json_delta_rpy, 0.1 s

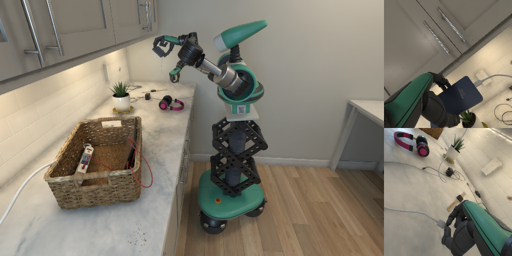R 482 -527 957, 5 4 -100, 67 74 6, 0, tips 17 35 106, 19 54 108, 6 44 67, -10 41 60, -21 40 55. L 500 -79 1297, 68 0 -73, -73 3 -68, 65, tips 15 -5 124, 24 -85 125, 6 -85 125, -10 -43 56, -22 -42 51. Base. Camera 201 1315 1494, 6 -88 -47, -100 -7 1

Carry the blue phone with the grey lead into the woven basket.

{"left": {"grip": 0.53}}
